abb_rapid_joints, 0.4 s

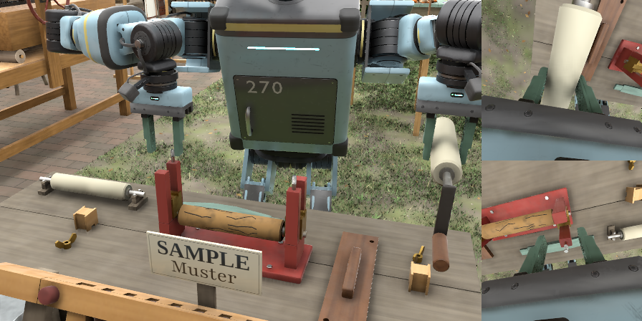R joints 127 43 -94 108 99 -91 72, 476 -194 226, 0 0 -100, -12 -99 0, 49. L joints 141 51 -108 93 -73 91 32, 530 315 270, 0 -2 -100, -13 -99 2, 44. Torso joints 419. Base. Camera 1323 136 581, -90 -19 -39, -20 98 -1
T_ROB_R: MoveAbsJ [127.1,43.4,-93.8,108.4,99.1,-91.3,71.9], vmax, fine, tool0;
T_ROB_R: g_MoveTo 48.7;
T_ROB_L: MoveAbsJ [140.8,50.6,-108.1,92.6,-73.3,90.8,32.3], vmax, fine, tool0;
T_ROB_L: g_MoveTo 43.6;
Set_torso [418.6];
Set_base [0.0,0.0,0.0];

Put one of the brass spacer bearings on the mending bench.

T_ROB_R: MoveAbsJ [124.9,43.7,-94.7,109.0,96.8,-89.5,72.1], vmax, fine, tool0;
T_ROB_L: MoveAbsJ [141.0,50.4,-107.9,92.5,-73.1,91.1,32.4], vmax, fine, tool0;
T_ROB_L: g_MoveTo 33.6;
